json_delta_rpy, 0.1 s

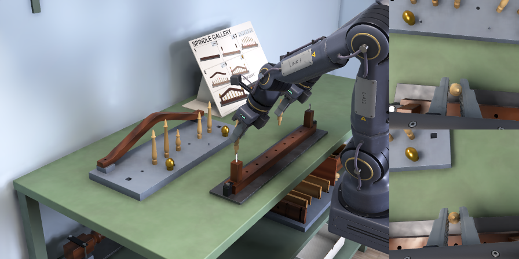R 422 -19 117, 51 2 -86, 3 -100 -1, 14. L 418 242 128, 50 0 -87, 0 -100 0, 14. Base. Camera -262 1312 725, 56 -72 -42, -79 -61 -1

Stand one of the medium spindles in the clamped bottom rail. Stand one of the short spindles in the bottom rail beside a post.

{"right": {"position": {"x": -13.7, "y": -13.0, "z": -2.1}, "rotation": {"roll": 0.2, "pitch": 0.0, "yaw": -0.1}, "grip": 0.00}, "left": {"position": {"x": -13.4, "y": -10.8, "z": -3.9}, "rotation": {"roll": 0.1, "pitch": -0.2, "yaw": 0.0}, "grip": 0.00}}
